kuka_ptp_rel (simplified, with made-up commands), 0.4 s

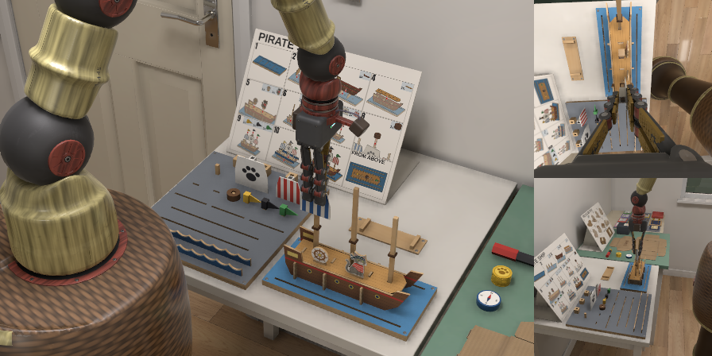R joints 10 28 20 108 -2 25 -110, 525 -86 202, -2 -1 -100, -98 -21 2, 15. Torso joints 410. Base. Camera -508 -922 1207, 59 55 -59, 67 -74 -2

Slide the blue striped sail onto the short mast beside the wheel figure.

PTP_REL {A1 0.33, A2 2.56, A3 1.28, A4 -1.26, A5 1.04, A6 -2.66, A7 -1.28}
GRIP(10.5)
